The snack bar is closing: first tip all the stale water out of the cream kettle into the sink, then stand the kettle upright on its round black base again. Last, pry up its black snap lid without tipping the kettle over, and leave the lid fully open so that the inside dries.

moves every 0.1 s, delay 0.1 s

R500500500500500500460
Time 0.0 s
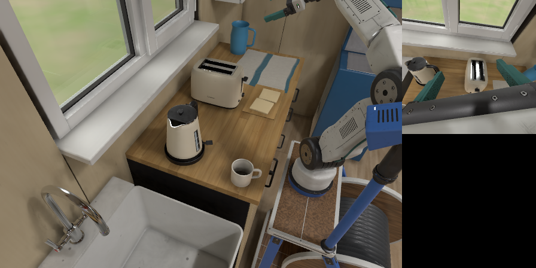C545 R560592506422550538525469592110

R497502498501498499460
R493505496504495497460
R488509493508490494500
R482514488512485491460
R476519485516480488474
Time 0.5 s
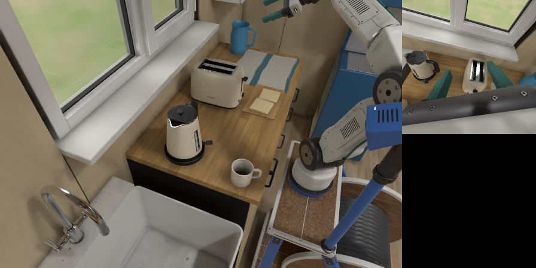C545 R556595504421552533512459591070

R471522482519475487500
R468525482521472486500
R468526481523470486500
R470526481523469488500
R471525482523469489500
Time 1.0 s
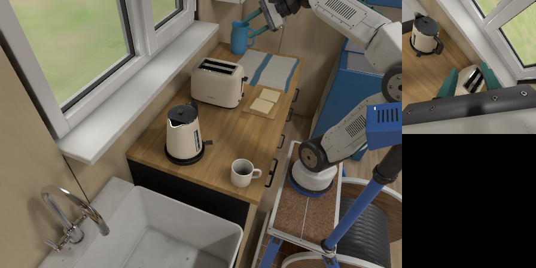C545 R539608494424562516457432559048

R472525484524469489500
R473524485524468490500
R475524485523468491500
R475524486523468492500
R476523487523468493500
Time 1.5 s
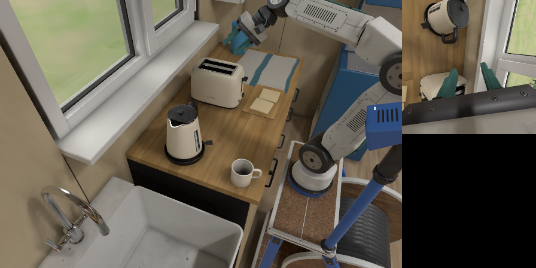C545 R524622485432573503427432489048

R478522488523467493500
R479522489523467494500
R480522490523467495500
R481521491522466495500
R482521491522466495500
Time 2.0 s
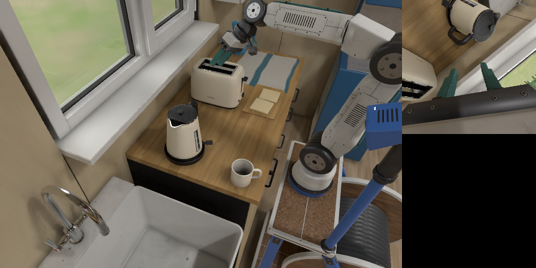C545 R511636478443582496456465417048

R483521492522466495500
R484520493521466495500
R485520495521466496500
R487519495521465496500
R488519496520465495500
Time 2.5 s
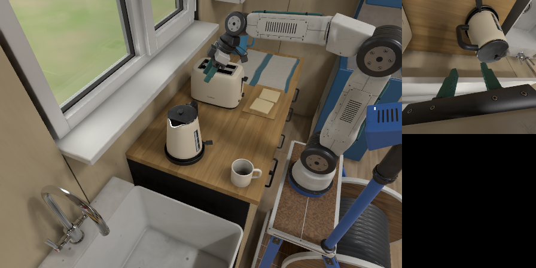C545 R503646475452588497511503401048

R489518497520465496500
R490518498519465496500
R492517499518466495500
R493515499516469496500
R495511499513474497500
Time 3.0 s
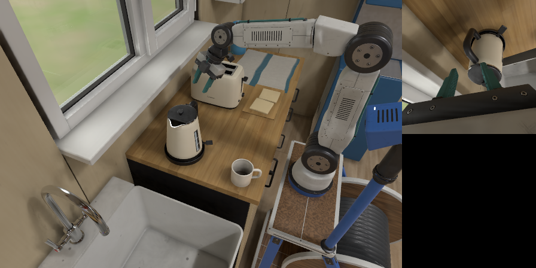C545 R497656473462592501570530436048

R497509500510481497500
R498506501507487498500
R499503501504493499500
hold
hold
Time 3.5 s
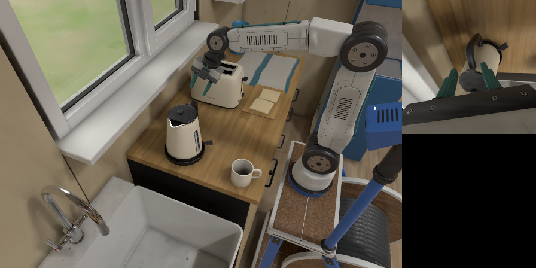C545 R496660474465593504586534462048

R500501500500500500500
R498506500
R496512499
R494522499
R491530499
R488534499500499500500
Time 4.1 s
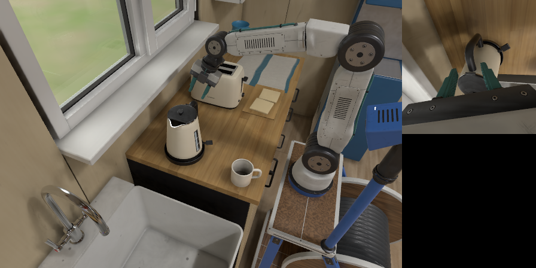C545 R494666473465593504586534462048

R487534498
R487533498
R488530499
R490523499
R493516498
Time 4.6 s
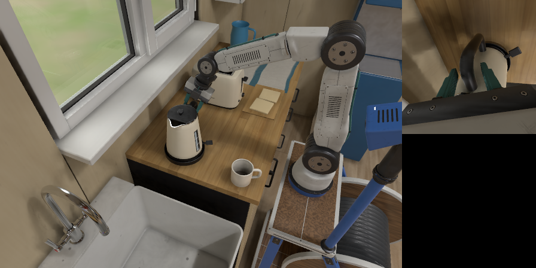C545 R487684473465594504587534463048

R495512498
R496510499
R497506499
R499502500
hold
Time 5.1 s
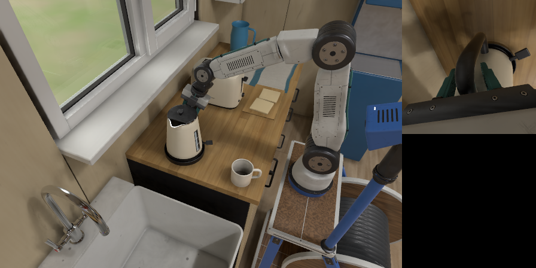C545 R484691472465593504586534463048

R501500500500500500460
R500500500500500500460
R500499500500500500460
hold
R500500500500500500460
R500501500500500500477
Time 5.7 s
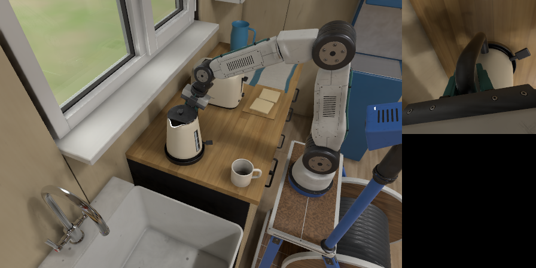C545 R484691472465593504586534463024

hold
hold
hold
hold
hold
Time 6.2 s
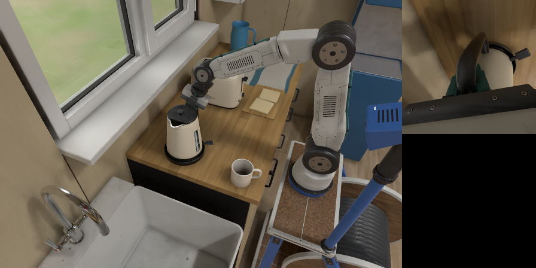C545 R484691472465593504586534463024

R499494499498500501500
R498486495496500502500
R497476485496498502500
R497473473497494501500
R495473459496490501500
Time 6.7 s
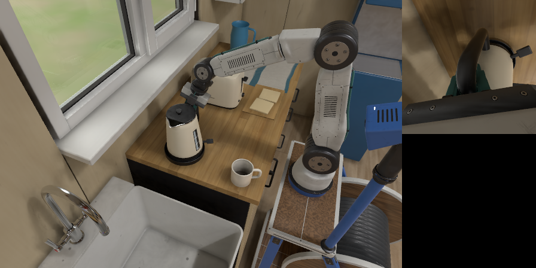C545 R483687469464593502587534464024

R494480450497487501500
R493486446499485501500
R492489445499484501500
R492491444499483501500
R492492444500482501500
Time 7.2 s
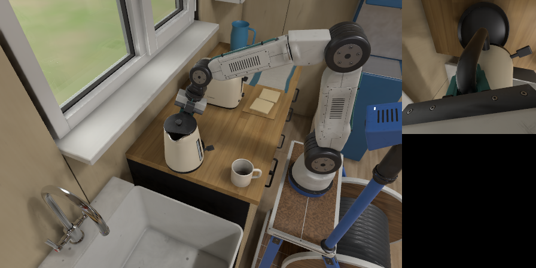C545 R480679443465593493593534487024

R492493445501482500500
R491494445501482500500
R492495445502482501500
R492495447504483501500
R492496450506484502500
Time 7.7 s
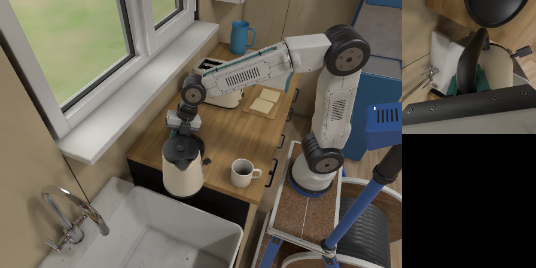C545 R474678410468594488590534526024

R491496453507484503500
R492497456507485503500
R491497460508487504500
R492496465508489505500
R494497470507490503500
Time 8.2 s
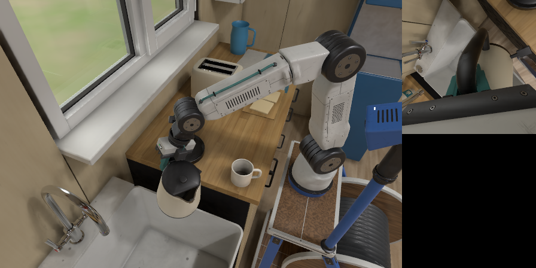C545 R469678387463593496578533554024

R496497479504493502500
R497497487502496502500
R500496494
R501496498500499499500
R501496500499499499500
